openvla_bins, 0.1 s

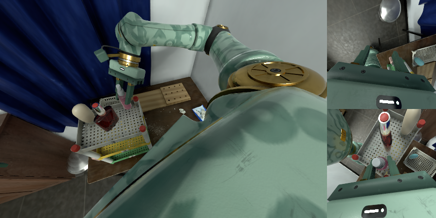R -148 -38 399, -28 87 41, -88 -41 26, 33. L -571 226 360, -4 48 88, 24 -85 47, 63. Base. Head -47 57. Camera 704, 0 -55 -84

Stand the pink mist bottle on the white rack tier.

129 131 134 130 127 128 70 128 128 128 128 128 128 147 128 128 128 128 128
